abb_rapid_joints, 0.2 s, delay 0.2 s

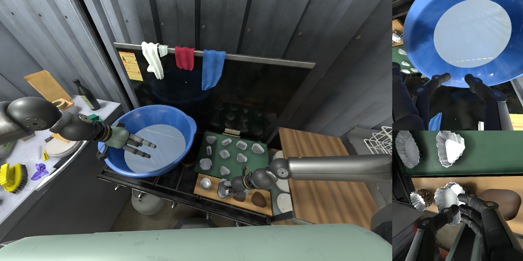R joints 70 63 -120 125 -27 -22 -123, 329 -176 757, 11 39 -91, -26 -88 -41, 0, tips 0 -6 142, 23 9 145, 0 9 145, -23 8 145. L joints 106 77 -106 135 -59 -10 21, 475 252 1006, 41 -28 -87, 57 82 1, 27, tips 0 23 145, 23 -102 129, 0 -21 146, -23 -103 129. Torso joints 756. Base. Head -2 50. Camera 131 -2 1478, 64 -2 -77, -3 -100 0
T_ROB_R: MoveAbsJ [69.6,63.0,-120.5,124.8,-27.2,-22.5,-122.6], vmax, fine, tool0;
T_ROB_R: g_MoveTo 0.0;
T_ROB_R: Set_thumb [0.0,-6.3,142.5];
T_ROB_R: Set_index [23.0,8.6,145.4];
T_ROB_R: Set_middle [0.0,9.4,145.2];
T_ROB_R: Set_ring [-23.0,8.4,145.4];
T_ROB_L: MoveAbsJ [105.5,76.6,-106.0,135.0,-59.2,-10.2,20.9], vmax, fine, tool0;
T_ROB_L: g_MoveTo 26.6;
T_ROB_L: Set_thumb [0.0,22.9,145.0];
T_ROB_L: Set_index [23.0,-102.4,129.1];
T_ROB_L: Set_middle [0.0,-21.4,146.4];
T_ROB_L: Set_ring [-23.0,-102.7,129.1];
Set_torso [755.7];
Set_base [0.0,0.0,0.0];
Set_head [-1.9,50.1];

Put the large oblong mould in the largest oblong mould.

T_ROB_R: MoveAbsJ [68.1,62.1,-120.7,123.2,-25.4,-22.5,-123.8], vmax, fine, tool0;
T_ROB_R: Set_thumb [0.0,0.7,139.4];
T_ROB_R: Set_index [23.0,3.8,143.4];
T_ROB_R: Set_middle [0.0,4.6,143.2];
T_ROB_R: Set_ring [-23.0,3.6,143.5];
T_ROB_L: g_MoveTo 26.9;
T_ROB_L: Set_index [23.0,-102.7,128.8];
T_ROB_L: Set_middle [0.0,-21.8,146.3];
T_ROB_L: Set_ring [-23.0,-102.8,129.3];
